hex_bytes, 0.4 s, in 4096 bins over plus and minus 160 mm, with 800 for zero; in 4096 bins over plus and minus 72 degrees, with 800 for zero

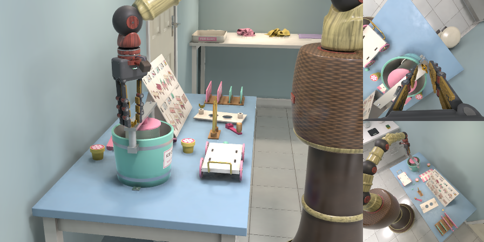R -146 418 1248, 1 100 1, -76 1 -65, 34. Base. Camera 662, 0 33 95, 100 0 0

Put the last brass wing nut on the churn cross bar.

800809803800800800B6D800800800
